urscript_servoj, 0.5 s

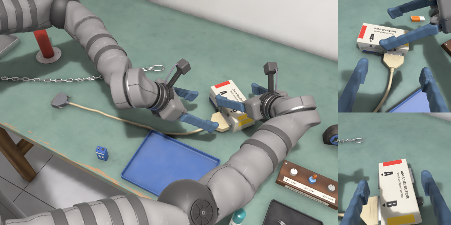R joints 66 12 -55 35 -99 81 -101, 727 -18 92, 10 79 -61, 99 -12 0, 100. L joints 69 18 -89 107 55 -103 -63, 594 -27 113, 73 -8 -68, -10 -99 1, 100. Camera 261 -442 797, 30 53 -80, 87 -49 0
servoj([1.1499, 0.2013, -0.9589, 0.6134, -1.7333, 1.4162, -1.7663]) # right
rq_move(49) # right
servoj([1.2064, 0.3136, -1.5472, 1.8660, 0.9545, -1.7898, -1.1058]) # left
rq_move(50) # left

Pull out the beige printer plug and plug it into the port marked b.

servoj([1.1671, 0.3268, -0.9147, 0.7903, -1.7827, 1.5139, -1.6925]) # right
servoj([1.2148, 0.3131, -1.5364, 1.8934, 0.9918, -1.8374, -1.0825]) # left
